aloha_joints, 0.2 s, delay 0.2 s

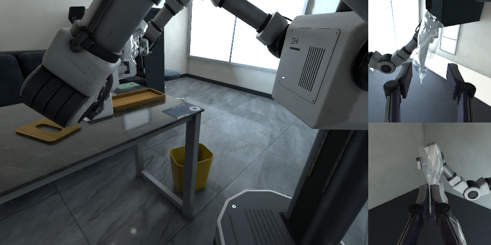R joints 125 9 82 78 -88 42, 630 -105 1008, 0 100 -7, -100 0 1, 1. L joints 123 7 83 84 -91 40, 630 83 1009, 0 -100 1, 100 0 0, 50. Torso joints 540. Camera 479 547 1096, -3 -89 -45, -100 2 4
[2.148, 0.119, 1.444, 1.460, -1.587, 0.699, 0.52, 2.176, 0.164, 1.436, 1.366, -1.540, 0.740, 0.02, 0.540]

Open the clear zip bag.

[2.148, 0.119, 1.443, 1.459, -1.588, 0.698, 0.52, 2.147, 0.164, 1.433, 1.414, -1.596, 0.710, 0.00, 0.540]
